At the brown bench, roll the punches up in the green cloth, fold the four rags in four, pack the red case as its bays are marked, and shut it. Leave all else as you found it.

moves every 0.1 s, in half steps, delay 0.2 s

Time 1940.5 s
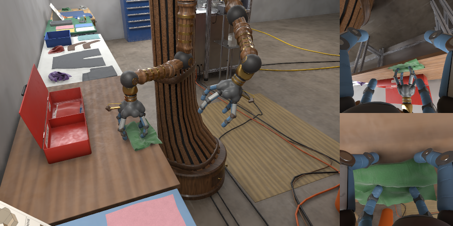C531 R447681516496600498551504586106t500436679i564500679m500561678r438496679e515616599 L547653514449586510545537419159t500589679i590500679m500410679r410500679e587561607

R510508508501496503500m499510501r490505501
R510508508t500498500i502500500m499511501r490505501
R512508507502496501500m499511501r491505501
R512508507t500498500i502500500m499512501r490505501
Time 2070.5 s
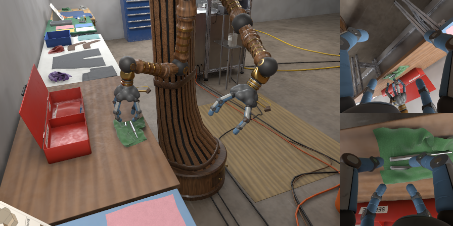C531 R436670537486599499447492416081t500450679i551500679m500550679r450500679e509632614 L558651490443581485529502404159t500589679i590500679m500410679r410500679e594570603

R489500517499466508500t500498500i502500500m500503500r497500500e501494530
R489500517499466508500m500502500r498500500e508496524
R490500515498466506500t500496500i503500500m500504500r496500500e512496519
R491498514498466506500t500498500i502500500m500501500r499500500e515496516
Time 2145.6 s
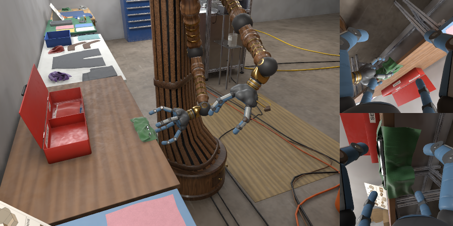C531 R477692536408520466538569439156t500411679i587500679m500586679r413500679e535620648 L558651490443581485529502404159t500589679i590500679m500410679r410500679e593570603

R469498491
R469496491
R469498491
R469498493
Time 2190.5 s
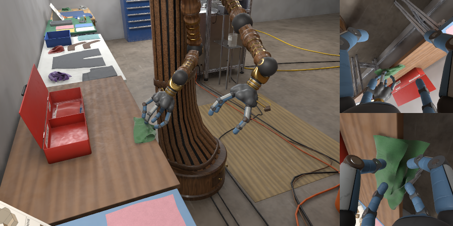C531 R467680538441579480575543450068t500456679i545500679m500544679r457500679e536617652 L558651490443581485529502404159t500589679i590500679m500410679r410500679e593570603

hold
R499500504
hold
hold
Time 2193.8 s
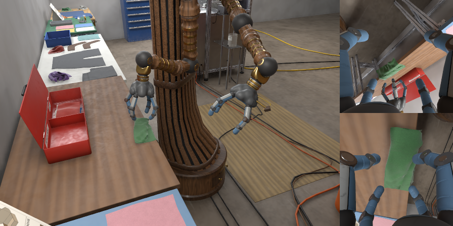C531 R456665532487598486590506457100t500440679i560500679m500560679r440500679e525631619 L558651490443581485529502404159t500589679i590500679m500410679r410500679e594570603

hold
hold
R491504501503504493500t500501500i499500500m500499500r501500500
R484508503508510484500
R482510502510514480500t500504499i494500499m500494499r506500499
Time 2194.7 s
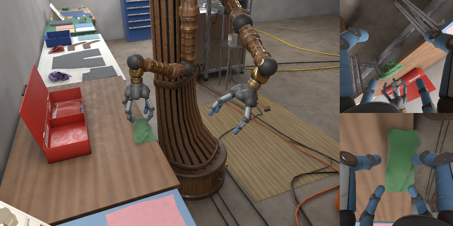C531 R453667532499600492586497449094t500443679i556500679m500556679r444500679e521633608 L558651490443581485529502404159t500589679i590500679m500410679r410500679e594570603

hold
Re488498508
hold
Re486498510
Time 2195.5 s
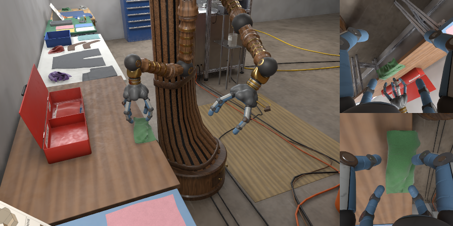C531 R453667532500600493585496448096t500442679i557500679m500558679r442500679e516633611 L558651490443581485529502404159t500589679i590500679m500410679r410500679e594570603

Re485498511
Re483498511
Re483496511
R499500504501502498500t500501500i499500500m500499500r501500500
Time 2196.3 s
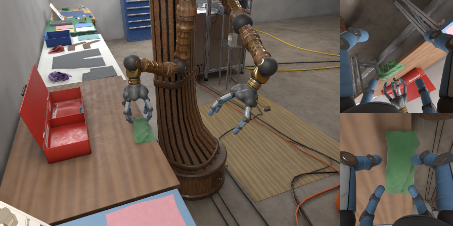C531 R453668532502600494584495447095t500443679i557500679m500558679r443500679e510632614 L558651490443581485529502404159t500589679i590500679m500410679r410500679e594570603

R499498504500500500500i499500500e500500496
Re517502494
hold
hold
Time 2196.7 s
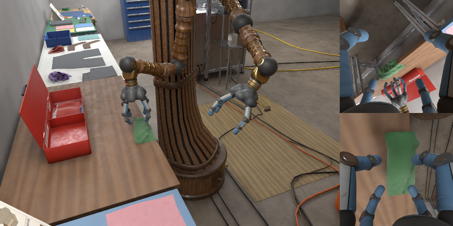C531 R452669532506600496583493444093t500444679i556500679m500556679r443500679e508632613 L558651490443581485529502404159t500589679i590500679m500410679r410500679e594571603

hold
R499502502m500501500
R499508502501504503500t500499500i501500500
R497514501502510505500t500497500i503500500m500503500r498500500
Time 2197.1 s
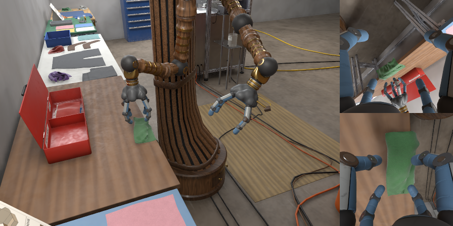C531 R452668532505600495583493445092t500444679i556500679m500556679r444500679e509632613 L558651490443581485529502404159t500589679i590500679m500410679r410500679e594570603

R497518501504512508500
R497520501504510508500r497500500
R496520500504510508500t500497500i503500500m500503500r497500500
R496518500504510506500t500498500
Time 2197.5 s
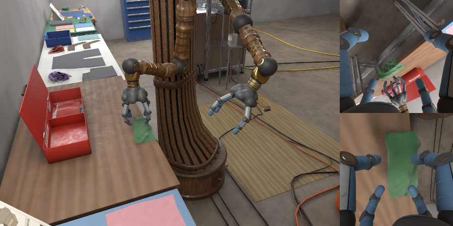C531 R451671532501600497580497440096t500442679i558500679m500558679r443500679e509632615 L558651490443581485529502404159t500589679i590500679m500410679r410500679e594570603

R497516501502506501500
R499516502500502496500r499500500
R499516502500500496500
R499516502500500494500
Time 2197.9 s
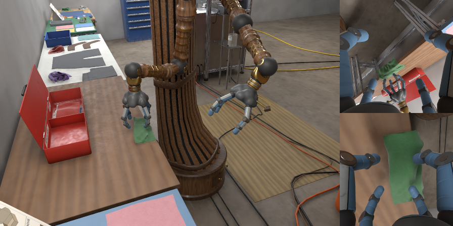C531 R451676532498600500576502435101t500440679i560500679m500560679r440500679e509632615 L558651490443581485529502404159t500589679i590500679m500410679r410500679e594570603

R499516504500500494500
R499518502500500496500
R502516501499500497500
R504514501i502499503
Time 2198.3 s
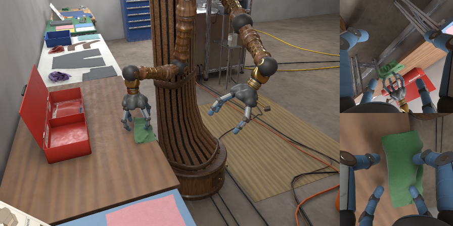C531 R451679532503600501576498435101t500440679i559501677m500560679r440500679e509632613 L558651490443581485529502404159t500589679i590500679m500410679r410500679e594570603

R506512502i503500503
R506510502i504500504
R505510504494494504500i505501504
R504510508494490504500i506502504
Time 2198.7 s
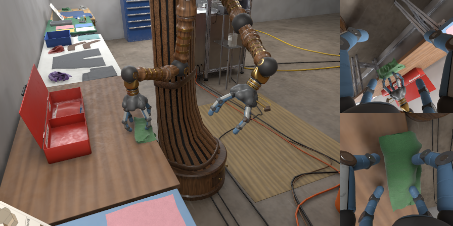C531 R452679532505600503575498434102t500440679i558499677m500561679r440500679e509632611 L558651490443581485529502404159t500589679i590500679m500410679r410500679e593570603

R502512507494488504500i508502504e501496526
R500512506494488504500i510501504e507498522
R500512506494490504500i510499504
R501506509495490502500i503499501
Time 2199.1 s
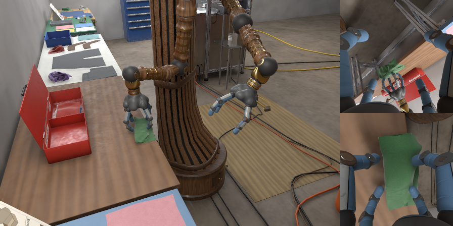C531 R454679532505600503579498439102t500440679i557501677m500561679r440500679e509632613 L558651490443581485529502404159t500589679i590500679m500410679r410500679e594570603

R503498510496488500500i499499500
R503498510497488501500i498498499e505498508
R501498509497488501500i497498499
R502498507499488502500i498498499
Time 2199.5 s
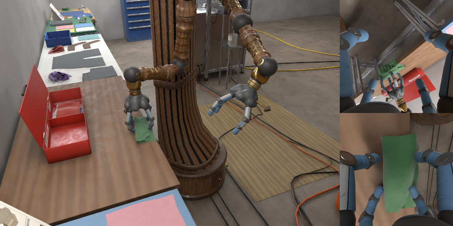C531 R454681533504600501584497446102t500440679i565501681m500561679r440500679e509632617 L558651490443581485529502404159t500589679i590500679m500410679r410500679e594571603

R502500507500490500500i498498499
R502500507500490500500i498498499e508502496
R502500507500488500500i499499499e511502493
R502498507500490500500
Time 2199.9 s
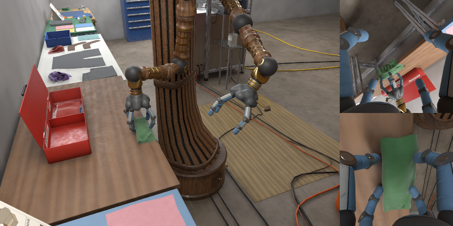C531 R455681534503600501588498453102t500440679i562500680m500561679r439500679e510631618 L558651490443581485529502404159t500589679i590500679m500410679r410500679e594570603

R502498505498494499500
hold
Ri500501500r502501500
hold
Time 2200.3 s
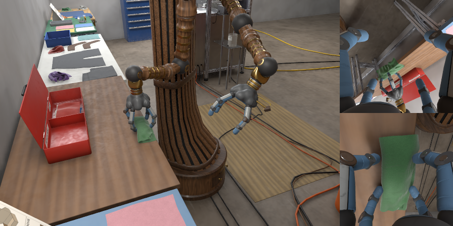C531 R455681535503600501591497459102t500440679i560499679m500561679r438499679e511631619 L558651490443581485529502404159t500589679i590500679m500410679r410500679e594570603

hold
hold
Rr502502500
hold
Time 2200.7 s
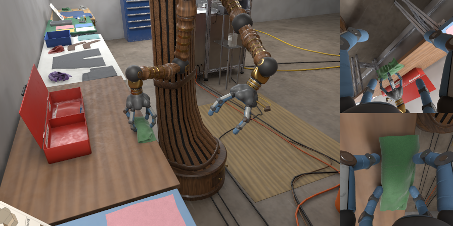C531 R455681535503600501591497459102t500440679i560500679m500561679r438499679e511631619 L558651490443581485529502404159t500589679i590500679m500410679r410500679e594570603

R499496502t500498500i502500500m500501499r501502499
R501484503499500502500e505502491
R500474504499500504500t500497500i503500500m500503500r499501499
R500472504499500504500r497499500
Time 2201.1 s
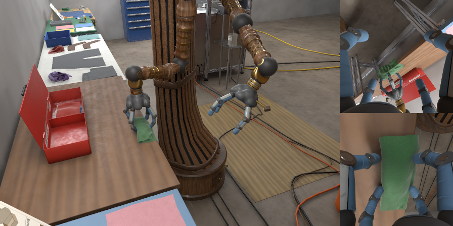C531 R455680535503600501591497459103t500439679i561500679m500561679r439501679e511631619 L558651490443581485529502404159t500589679i590500679m500410679r410500679e594570603

R501476503499498504500
Re506504489
R499496502500500500500
Re513504481
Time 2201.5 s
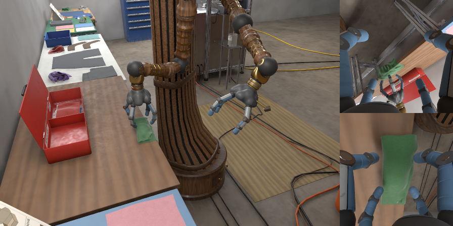C531 R455675535500600500592500460107t500436679i563500679m500563679r437500678e511631619 L558651490443581485529502404159t500589679i590500679m500410679r410500679e594570603

hold
R503496503499500502500t500497500i503500500m500503500r497500500e514502492
R518486503496500511500e512496524
R533476504493502519500t500497500i503500500m500503500r497500500e512488554
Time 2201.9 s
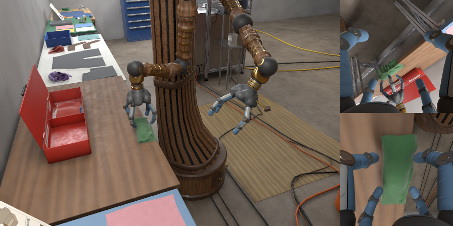C531 R455675535500600500591500460108t500436679i563500679m500563679r437500678e514632617 L558651490443581485529502404159t500589679i590500679m500410679r410500679e594570603

R541474505492502522500t500496500i505500500m500504500r496500500e517484562
R543474505492502522500t500497500i504500500e527484555
R541474505490500522500t500495500i506500500m500505500r494500500e531486548
R540478502490500520500t500497500i503500500m500503500r497500500e531486544
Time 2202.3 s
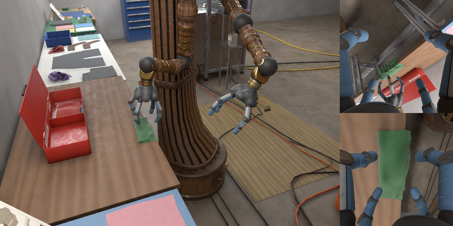C531 R462670536486599495590511458116t500432679i568500679m500567679r433500678e517629627 L558651490443581485529502404159t500589679i590500679m500410679r410500679e594570603

R531492503494500517500t500496500i504500500m500505500r495500500e518486537
R522506504495500513500e509486533
R517512506496500511500t500496500i504500500m500505500r495500500e510488529
R517512506494500511500m500503500r497500500e516488525
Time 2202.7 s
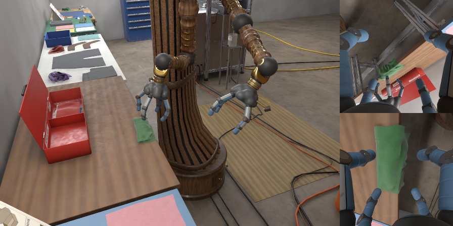C531 R469667536471595490588522457125t500427679i572500679m500572679r428500678e523626637 L558651490443581485529502404159t500589679i590500679m500410679r410500679e594570603

R518512504494500511500t500496500i504500500m500504500r496500500e519488524
R518510504496500511500e520488520
R519512507496500509500t500497500i504500500m500504500r496500500e521488518
R519512505496500509500t500497500e518488520
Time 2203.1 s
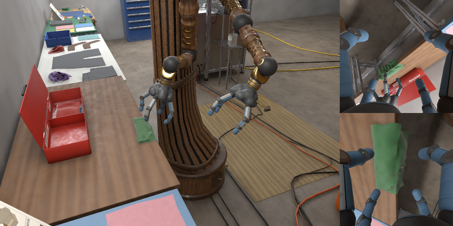C531 R473670536463592487585528456134t500423679i576500679m500576679r424500678e526623644 L558651490443581485529502404159t500589679i590500679m500410679r410500679e594571603

R518512504496500511500t500497500i504500500m500503500r497500500e512488519
R518512504494500511500e508488520
R518512504494500511500t500497500i504500500m500504500r497500500e512490519
R518512504496500511500i502500500m500503500e518490515
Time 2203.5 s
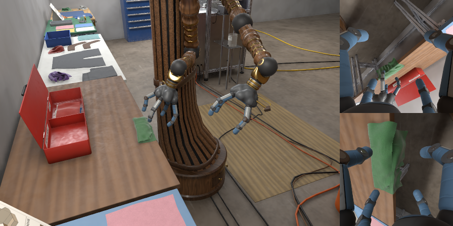C531 R477672536456588484583533455140t500420679i580500679m500580679r420500678e530620648 L558651490443581485529502404159t500589679i590500679m500410679r410500679e593570603

R518512504496500511500t500496500i504500500m500504500r496500500e514490514
R517512506496500511500t500498500i502500500m500502500r498500500
R511516506494500515500t500497500i503500500m500503500r496500500
R505518504492500521500r498500500
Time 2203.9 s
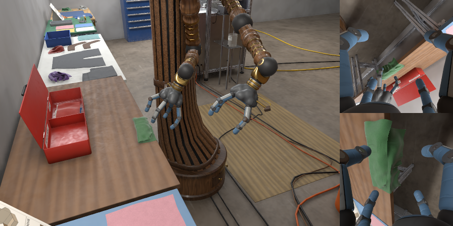C531 R481675537449584481580539454148t500416679i583500679m500584679r417500679e533618652 L558651490443581485529502404159t500589679i590500679m500410679r410500679e594570603

R502520505492498522500t500497500i503500500m500503500r497500500e520488514
R505520504490498520500e526490512
R505520504490500520500t500498500i503500500m500503500r497500500
R505520504492500522500
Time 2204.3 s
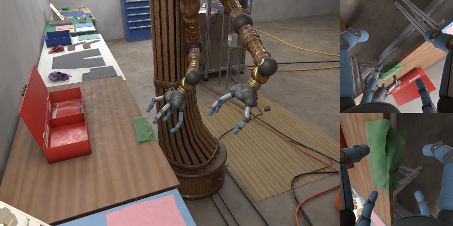C531 R482679537437574477574548452153t500413679i586500679m500586679r414500679e535615656 L558651490443581485529502404159t500589679i590500679m500410679r410500679e594570603

R502520505492500522500t500498500i503500500m500503500r497500500
R503520503492500521500t500498500
R499520502492500521500
R496520500492498521500
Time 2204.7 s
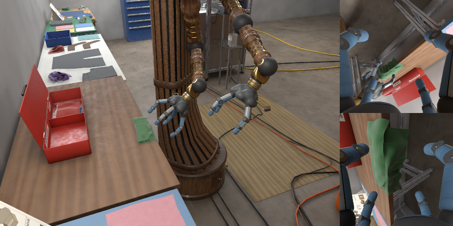C531 R482683537427563473566555449157t500412679i588500679m500589679r412500679e537614657 L558651490443581485529502404159t500589679i590500679m500410679r410500679e594571603

R496520500493498519500
R496518500491500518500
R493518502491500518500
R493520502493500519500
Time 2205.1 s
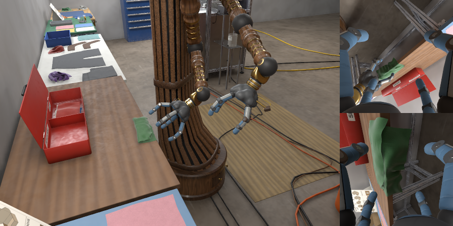C531 R482687537418548469556562446160t500410679i590500679m500590679r411500679e536615656 L558651490443581485529502404159t500589679i590500679m500410679r410500679e594571603

R494520500493500519500
R496518500494500517500
R497510501496500509500e503508482
hold
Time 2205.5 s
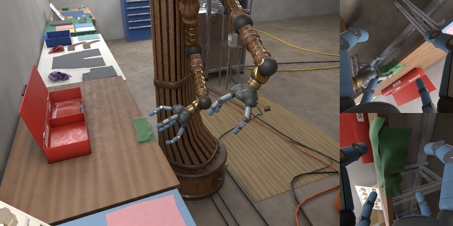C531 R480691536412534467547566442160t500410679i590500679m500590679r411500679e534618652 L558651490443581485529502404159t500589679i590500679m500410679r410500679e594571603

R499498502500500500500
hold
R496500500499500502500
R485502499498500506500
R478506496496500509500
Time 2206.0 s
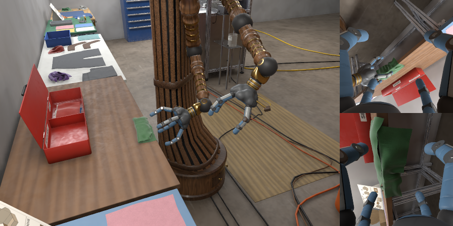C531 R480692536411531467545567441160t500410679i590500679m500590679r411500679e534619650 L558651490443581485529502404159t500589679i590500679m500410679r410500679e593570603

R475506493495502513500
R475506493496502511500
R473502492498500506500
R472498494
